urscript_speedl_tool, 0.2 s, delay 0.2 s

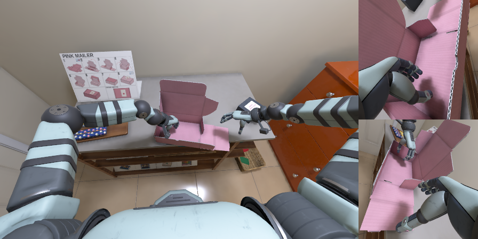R 255 566 337, -23 96 -14, -80 -11 59, 81, tips 13 -11 103, 18 89 104, 3 89 105, -11 90 102. L -40 634 361, -7 100 -7, -71 -10 -69, 40, tips 12 -13 104, 18 -65 106, 3 -66 105, -11 -66 102. Base. Head -4 56. Camera 1496, 0 83 56, 100 0 0

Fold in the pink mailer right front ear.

speedl(in_tool([0.000, 0.000, 0.000, 0.00, 0.00, 0.00]), a=5) # right
rq_move(0) # right
set_thumb([0.000, 0.000, 0.000]) # right
set_index([0.000, 0.000, 0.000]) # right
set_middle([0.000, 0.000, 0.000]) # right
set_ring([0.000, 0.000, 0.000]) # right
speedl(in_tool([0.004, -0.016, 0.042, 0.00, 0.00, 0.00]), a=5) # left
rq_move(131) # left
set_thumb([0.000, 0.000, 0.000]) # left
set_index([0.000, 0.000, 0.000]) # left
set_middle([0.000, 0.000, 0.000]) # left
set_ring([0.000, 0.000, 0.000]) # left
set_base([0.000, 0.000, 0.00])
set_head([0.00, 0.00])
